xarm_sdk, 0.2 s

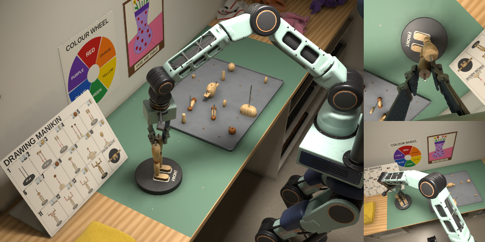R 531 324 172, 12 -11 -99, 64 77 -1, 28. Base. Camera -173 1364 1339, 38 -65 -65, -86 -51 0
arm.set_servo_cartesian([531.5, 323.8, 171.7, -179.6, 9.4, 140.5])
arm.set_gripper_position(172)
base.move(0.0, 0.0, 0.0)

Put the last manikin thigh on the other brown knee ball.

arm.set_servo_cartesian([531.5, 323.8, 171.9, -179.5, 9.5, 140.5])
arm.set_gripper_position(253)
